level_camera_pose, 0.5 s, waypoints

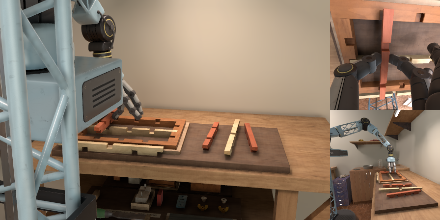R -177 388 1308, 11 99 -3, 98 -11 -15, 9, tips 0 -18 175, 30 94 176, 0 15 177, -30 101 174. Base. Camera 1308, 0 27 96, 100 -1 0
R456597577511599497598489485009t500500500i500500500m500500500r500500500 B500500500

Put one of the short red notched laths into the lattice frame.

R455600577513599501598487485000t500524488m500463479r500506496
